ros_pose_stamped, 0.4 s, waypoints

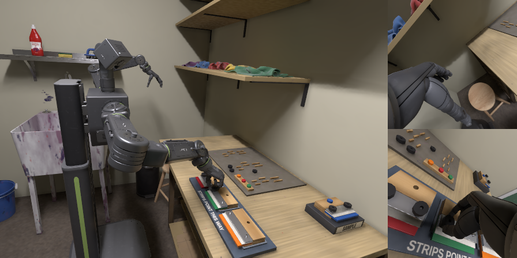R 433 -418 56, 0 0 -100, 95 -31 0, 11, tips 12 22 105, 14 54 106, 6 38 59, -8 35 52, -18 34 47. L 379 448 373, 0 0 -100, -100 0 0, 81, tips 13 10 103, 18 -89 104, 3 -90 105, -11 -90 102, -24 -88 86. Base. Camera 27 -1065 559, 39 87 -31, 92 -40 6
right_pose: {position: {x: 0.4332, y: -0.4183, z: 0.0556}, orientation: {x: 0.808, y: 0.589, z: -0.001, w: 0.002}}
right_gripper: {position: 0.0111}
right_thumb: {thumb_x: 0.0122, thumb_y: 0.0222, thumb_z: 0.1047}
right_index: {index_x: 0.0139, index_y: 0.0541, index_z: 0.1055}
right_middle: {middle_x: 0.0056, middle_y: 0.0377, middle_z: 0.0587}
right_ring: {ring_x: -0.0083, ring_y: 0.0352, ring_z: 0.0519}
right_little: {little_x: -0.0185, little_y: 0.0342, little_z: 0.0471}
left_pose: {position: {x: 0.3785, y: 0.4478, z: 0.3726}, orientation: {x: 0.707, y: -0.707, z: 0.000, w: 0.001}}
left_gripper: {position: 0.0806}
left_thumb: {thumb_x: 0.0126, thumb_y: 0.0104, thumb_z: 0.1033}
left_index: {index_x: 0.0177, index_y: -0.0891, index_z: 0.1042}
left_middle: {middle_x: 0.0034, middle_y: -0.0896, middle_z: 0.1052}
left_ring: {ring_x: -0.0105, ring_y: -0.0901, ring_z: 0.1021}
left_little: {little_x: -0.0236, little_y: -0.0879, little_z: 0.0857}
base: {forward: 0.0000, left: 0.0000, turn_left: 0.000}

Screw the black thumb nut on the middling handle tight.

right_pose: {position: {x: 0.4331, y: -0.4176, z: 0.0560}, orientation: {x: 0.809, y: 0.588, z: 0.000, w: 0.002}}
right_gripper: {position: 0.0173}
right_thumb: {thumb_x: 0.0086, thumb_y: 0.0185, thumb_z: 0.1042}
right_index: {index_x: 0.0157, index_y: 0.0584, index_z: 0.1053}
right_middle: {middle_x: 0.0056, middle_y: 0.0377, middle_z: 0.0583}
right_ring: {ring_x: -0.0084, ring_y: 0.0352, ring_z: 0.0515}
right_little: {little_x: -0.0183, little_y: 0.0342, little_z: 0.0472}
left_pose: {position: {x: 0.3784, y: 0.4484, z: 0.3723}, orientation: {x: 0.707, y: -0.707, z: 0.000, w: 0.001}}
